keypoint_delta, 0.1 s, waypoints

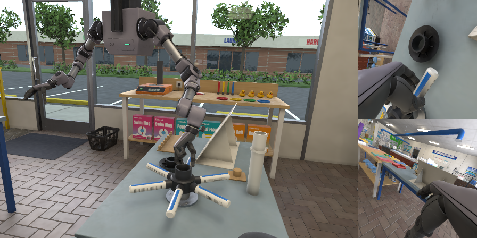R -934 284 1478, -18 93 -33, -94 -27 -23, 96, tips 15 -12 123, 26 105 124, 5 106 125, -16 106 122, -40 102 103. L 57 430 897, 28 79 -55, 87 -45 -20, 20, tips 15 -28 124, 22 -63 125, 5 -63 125, -12 -43 56, -28 -40 51. Base. Camera 497, 1 25 97, 100 -4 0

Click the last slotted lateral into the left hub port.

R500500500 L496500482489506503513494497t503471489i499514495m500515494r500500500l500501501 B500500500
